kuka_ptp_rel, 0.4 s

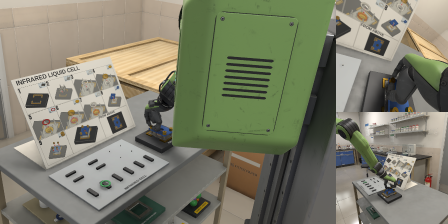R joints -58 74 78 -21 123, 198 -659 46, 1 0 -100, 53 -85 0, 8, tips 17 30 106, 18 64 108, 7 43 74, -10 41 66. Torso joints 867. Base. Camera 135 488 658, 1 -91 -42, -100 -4 7

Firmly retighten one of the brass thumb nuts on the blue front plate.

PTP_REL {A1 -6.68, A2 6.49, A3 -1.82, A4 7.36, A5 3.91}
GRIP(9.8)
SET_thumb({thumb_x 1.2, thumb_y -1.0, thumb_z 0.0})
SET_index({index_x 0.4, index_y 1.1, index_z 0.0})
